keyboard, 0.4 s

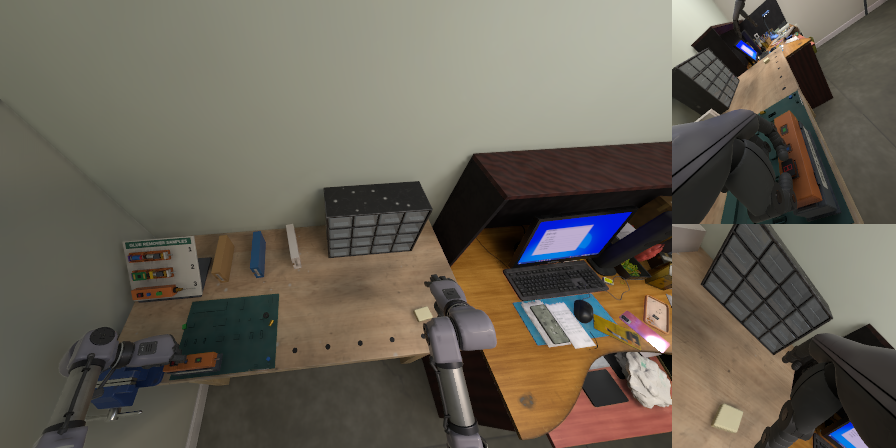R 309 696 240, 21 97 10, -7 -9 99, 96, tips 15 -12 123, 26 105 124, 5 106 125, -16 106 122, -40 102 103. L -513 832 96, 1 100 -2, -96 0 -29, 7, tips 15 -30 109, 22 -59 109, 5 -45 63, -12 -43 56, -28 -40 51. Base. Camera 1804, 0 79 62, 100 0 0

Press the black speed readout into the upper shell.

L> f3 w1 k2 e2 j4 x7
